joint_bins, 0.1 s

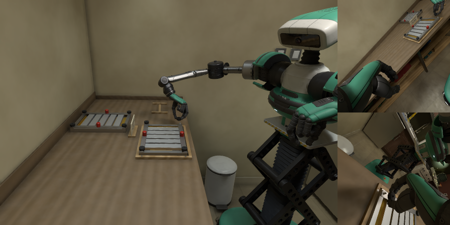R joints 81 58 -87 63 119 -106 -156, 451 -372 77, 12 28 -95, -92 39 0, 20, tips 14 27 124, 23 60 125, 7 63 125, -10 42 56, -22 42 51. L joints 70 115 -46 136 114 -62 -2, 327 310 284, -1 0 -100, -88 48 1, 16, tips 15 -31 125, 23 -61 126, 7 -62 126, -10 -40 66, -21 -39 59. Torso joints 302. Base. Camera 836 711 573, -26 -89 -38, -96 27 3

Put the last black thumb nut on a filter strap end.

127 129 128 129 128 129 128 13 128 128 128 128 128 128 128 128 128 128 128 128 128 128 128 128 128 128 128 128 128 128 42 128 128 128 128 128 128 128 128 128 128 128 128 128 128 128 128 128 128 128
